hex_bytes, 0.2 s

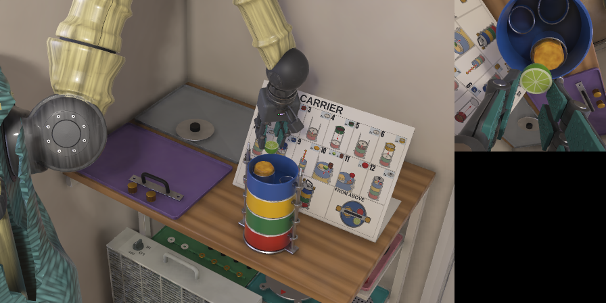R 118 838 1227, -7 94 34, -98 0 -21, 32. Base. Camera 1985, 1 59 81, 100 -2 0

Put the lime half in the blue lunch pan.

A0A7F27BE81C7FE845BBB800800800
